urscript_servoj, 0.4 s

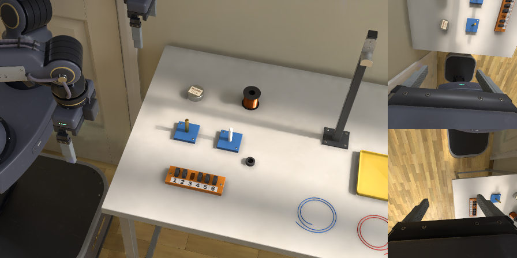R joints 1 6 18 93 -21 88 19, 390 -216 296, 0 0 -100, 0 100 0, 110. L joints -19 14 4 89 -19 85 26, 420 149 282, 0 0 -100, 0 -100 0, 110. Torso joints 464. Camera 781 -871 1268, -14 59 -79, 97 24 1
servoj([0.0135, 0.0989, 0.3114, 1.6224, -0.3636, 1.5350, 0.3315]) # right
rq_move(0) # right
servoj([-0.3365, 0.2525, 0.0702, 1.5519, -0.3397, 1.4871, 0.4599]) # left
rq_move(0) # left
set_torso([0.464])

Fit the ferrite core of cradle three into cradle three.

servoj([-0.0040, 0.2132, 0.3205, 1.5955, -0.3907, 1.4181, 0.3201]) # right
rq_move(93) # right
servoj([-0.3359, 0.2530, 0.0700, 1.5521, -0.3393, 1.4864, 0.4584]) # left
